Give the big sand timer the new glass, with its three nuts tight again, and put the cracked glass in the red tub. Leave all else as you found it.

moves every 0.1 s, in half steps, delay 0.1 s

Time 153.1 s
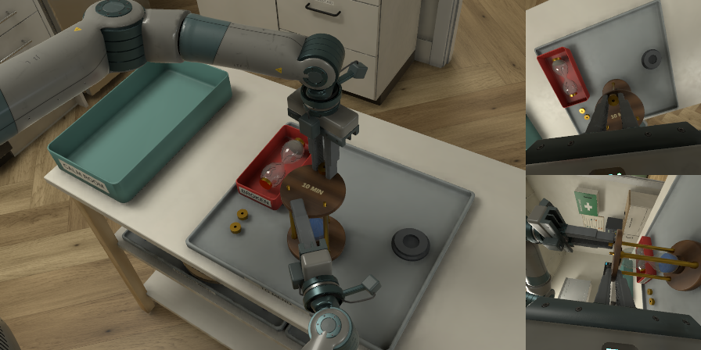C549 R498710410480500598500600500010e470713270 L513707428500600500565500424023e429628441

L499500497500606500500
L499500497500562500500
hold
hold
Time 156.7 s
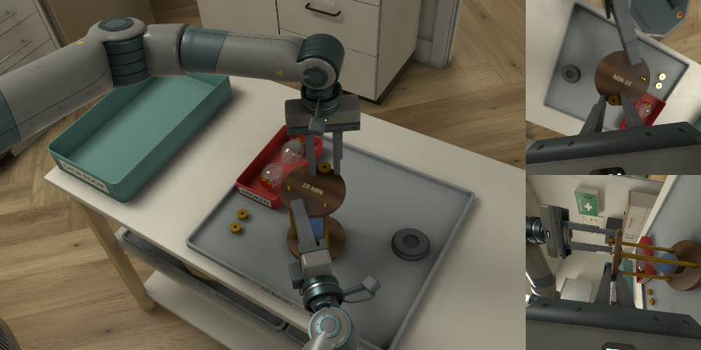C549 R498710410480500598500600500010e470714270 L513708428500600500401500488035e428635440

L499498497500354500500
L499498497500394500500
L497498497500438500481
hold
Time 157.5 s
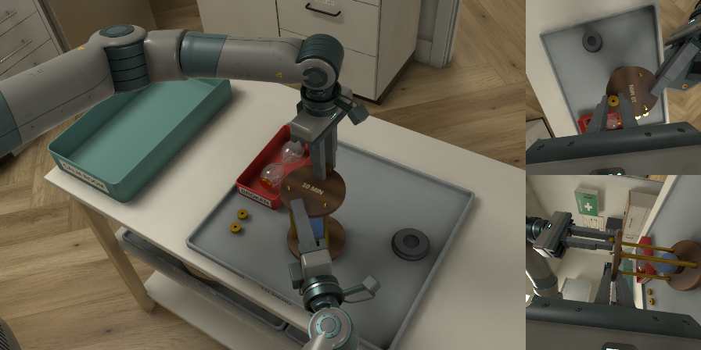C549 R498710410480500598500600500010e470714270 L513708428500600500439500421023e428639439

L499498497502594501500
L499498497502628501500e508480501
L499498497500644500500
L499498497500650500500
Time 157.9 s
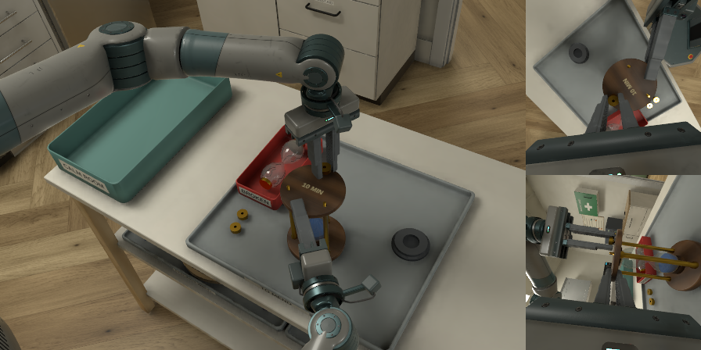C549 R498710410480500598500600500010e470714270 L513708428500600500409500459023e428637439

L499498497500652500500
L499498497502654501500
L499498497502654501500
L499498497500654500500
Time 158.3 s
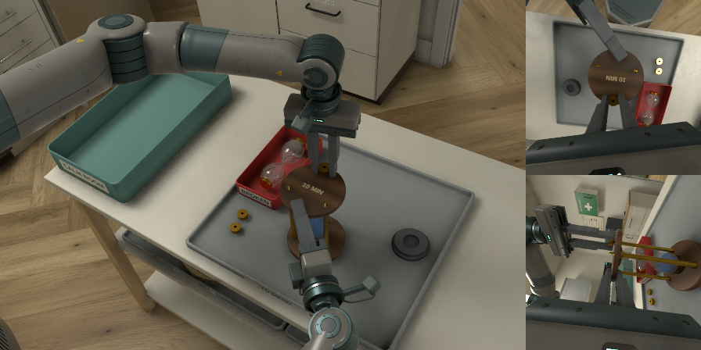C549 R498710410480500598500600500010e470714270 L513708428500600500408500540023e428634440

L499498497500654500500
L499498497500654500500
L499498497500654500500
L499498497500654500500
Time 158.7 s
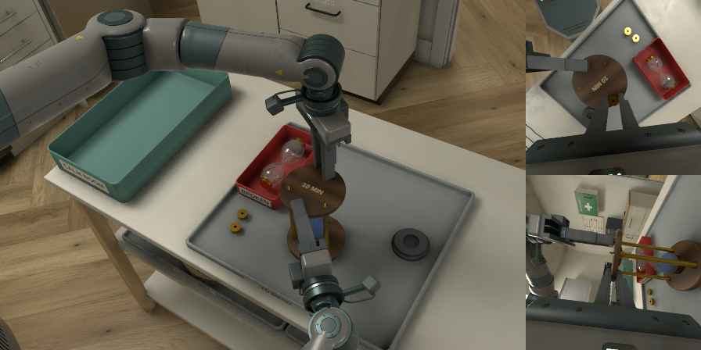C549 R498710410480500598500600500010e470714270 L513708428500600500469500595023e429632440

L499498497500654500500
L499498497500654500500
L499498497500654500500
L499498497500654500500
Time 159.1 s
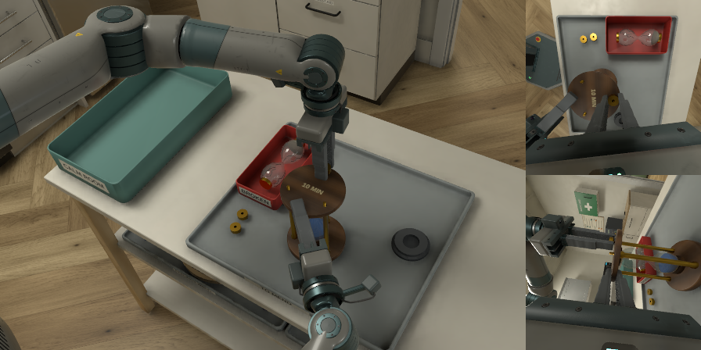C549 R498710410480500598500600500010e470714270 L513708428500600500551500586023e429631440

L499498497500654500500
L499498497500654500500
L499498497500654500500
L499498497500654500500
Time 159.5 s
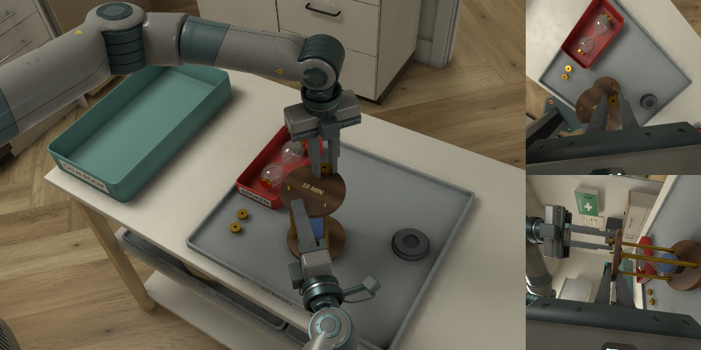C549 R498710410480500598500600500010e470714270 L513708428500600500598500519023e429629441

L499498497500654500500
L499498497500654500500
L499498497500654500500e510488497
L499498497500654500500
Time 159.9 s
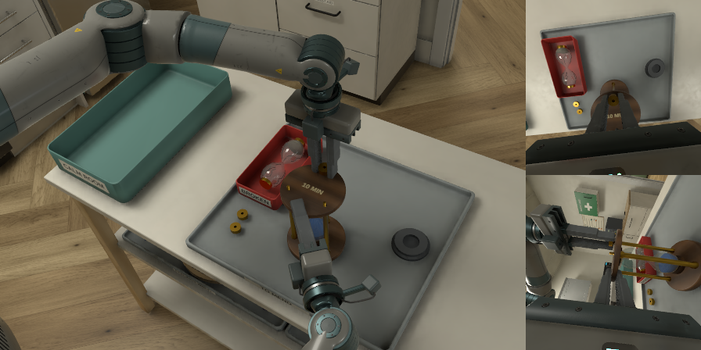C549 R498710410480500598500600500010e470714270 L513708428500600500579500439023e429628441

L499498497500646500500
L499498497500606500500
L499498497500562500500
hold
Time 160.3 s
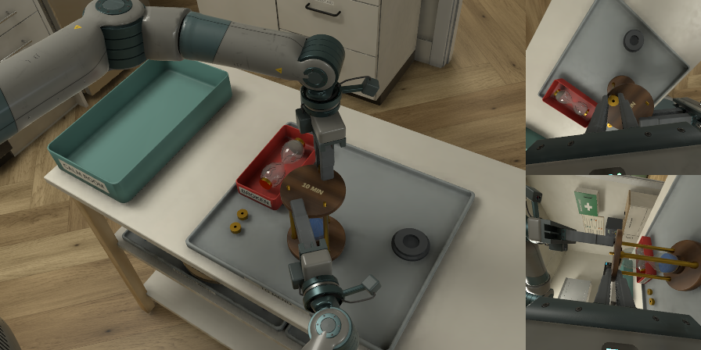C549 R498710410480500598500600500010e470714270 L513708428500600500519500402023e429626441

hold
hold
hold
L499498497500500500512
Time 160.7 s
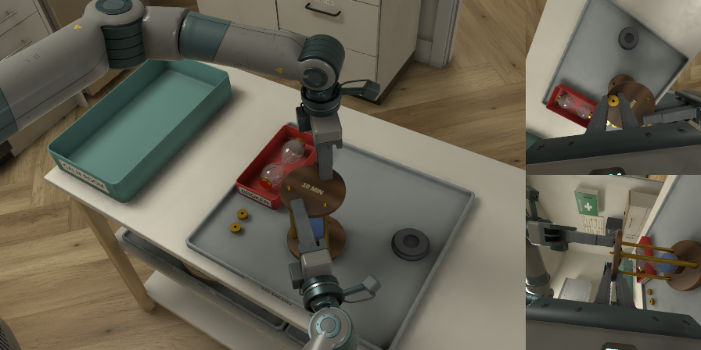C549 R498710410480500598500600500010e470714270 L513708428500600500512500401023e429626441

hold
hold
hold
L499498497500492500500
L499498497500452500500
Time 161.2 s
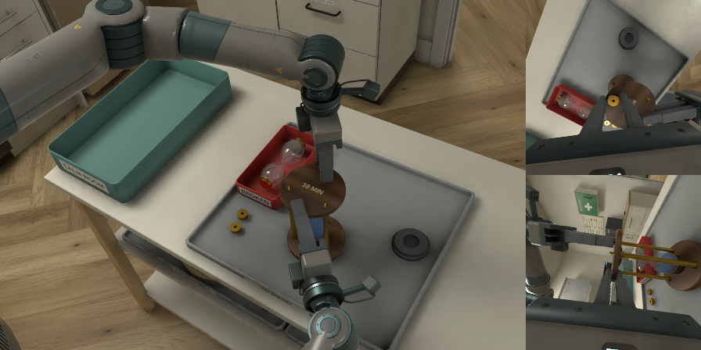C549 R498710410480500598500600500010e470714270 L513708428500600500512500401035e429626441

L499498497500408500500
L499498497500372500500
L499496497500356500500
L499498497500350500500
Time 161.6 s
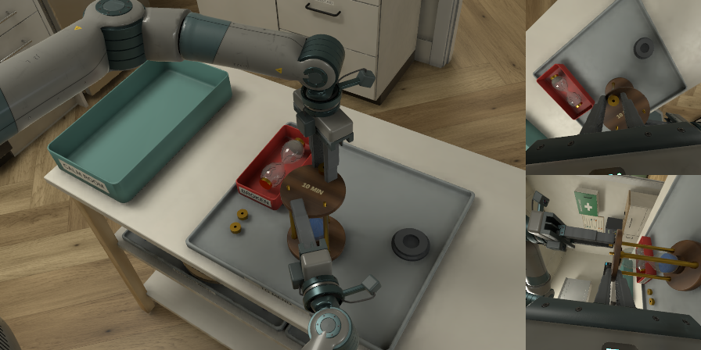C549 R498710410480500598500600500010e470714270 L513708428500600500557500418035e429627441

L499498497500348500500
L499498497500346500500
L499496497500346500500
L499496497500346500500
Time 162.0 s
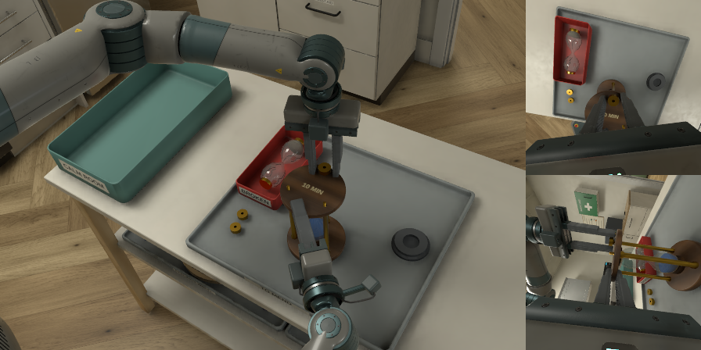C549 R498710410480500598500600500010e470714270 L513708428500600500599500488035e429628441

L499498497500346500500
L500498496500346500500
L500498496500346500500e506506496
L499498497502346501500
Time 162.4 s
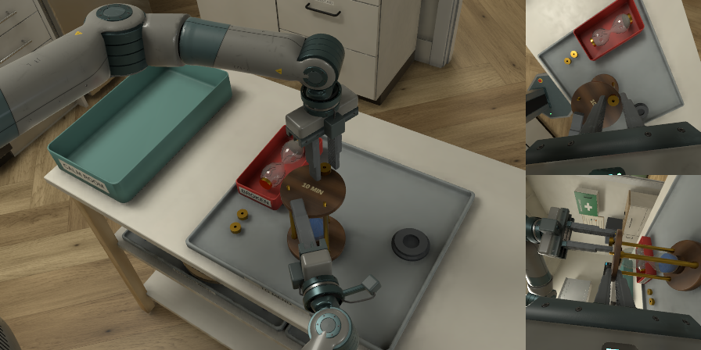C549 R498710410480500598500600500010e470714270 L513708428500600500575500566035e429630441

L499498497502346501500
L499496497500346500500
L499498497501346498500
L499496497501346498500
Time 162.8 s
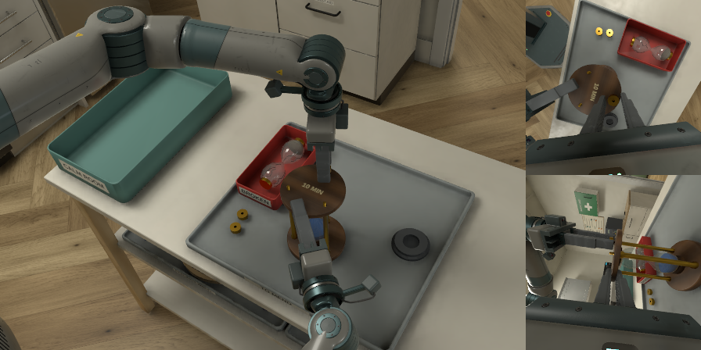C549 R498710410480500598500600500010e470714270 L513708428500600500500500600035e429631440

L499498497500346500500
L499498497500346500500
L499498497500346500500
L499498497500348500500
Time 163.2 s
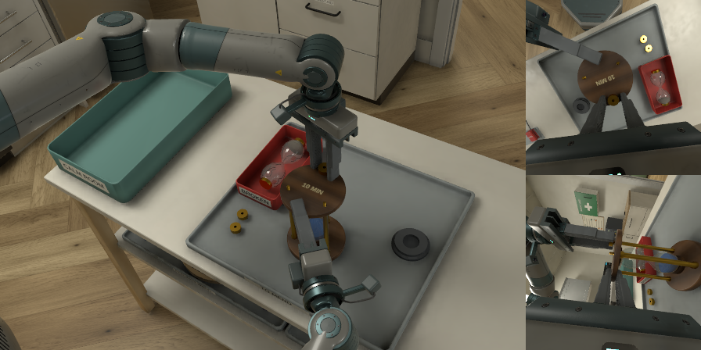C549 R498710410480500598500600500010e470714270 L513708428500600500425500566035e428633440

L501496498500348500500
L499496497500346500500
L499498497500346500500
L499498497500346500500
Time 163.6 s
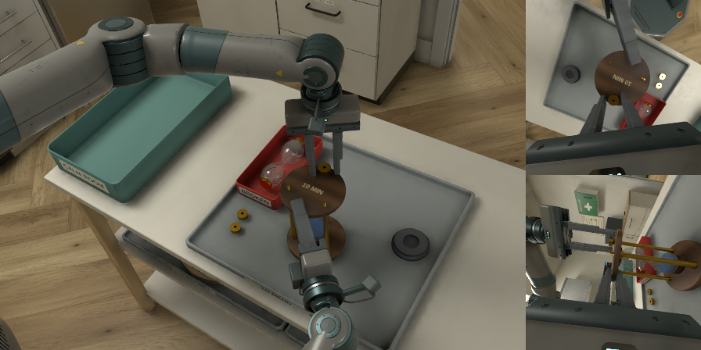C549 R498710410480500598500600500010e470714270 L513707428500600500401500488035e428635440

L499498497500354500500e507510494
L499498497500394500500
L499498497500438500481
hold
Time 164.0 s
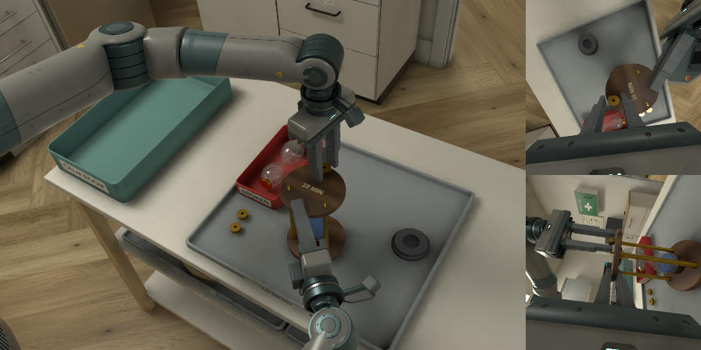C549 R498710410480500598500600500010e470714270 L513708428500600500433500425035e428637439

hold
hold
L499498497500508500500
L499498497502548501500
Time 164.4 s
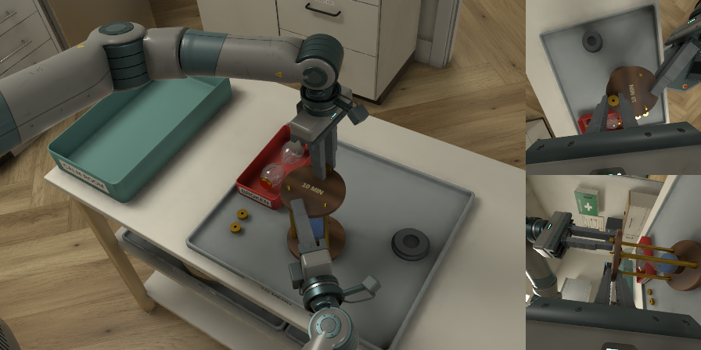C549 R498710410480500598500600500010e470714270 L513708428500600500439500421023e428637439

L499498497502592501500
L499498497502628501500
L499498497500644500500
L499498497500650500500
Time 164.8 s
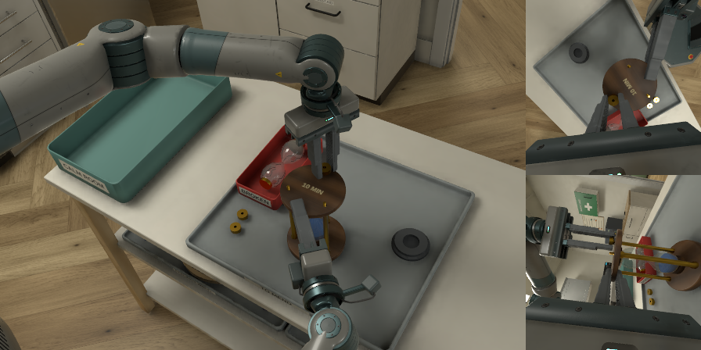C549 R498710410480500598500600500010e470714270 L513708428500600500409500459023e428636440

L499498497500654500500
L499498497502654501500
L499498497502654501500
L499498497502654501500
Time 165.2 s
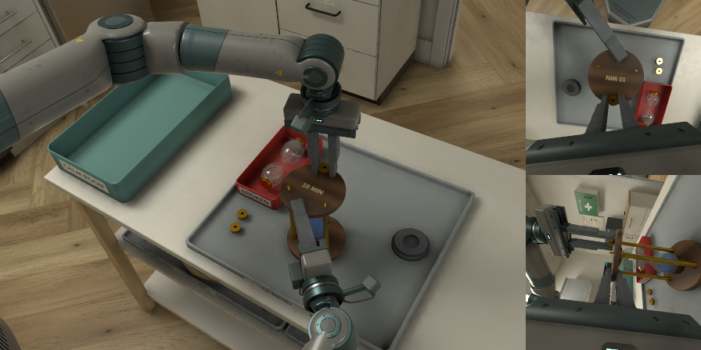C549 R498710410480500598500600500010e470714270 L513708428500600500408500540023e428634440

L499498497502654501500
L499498497500654500500
L499498497500654500500
L499498497502654501500
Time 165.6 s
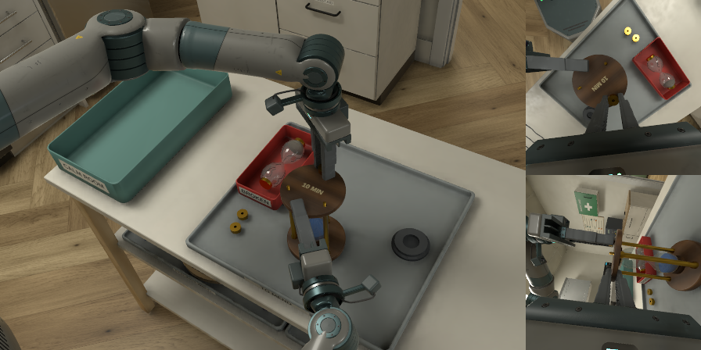C549 R498710410480500598500600500010e470714270 L513708428500600500469500595023e428632440

L499498497502654501500
L499498497502654501500
L499498497500654500500
L499498497500654500500
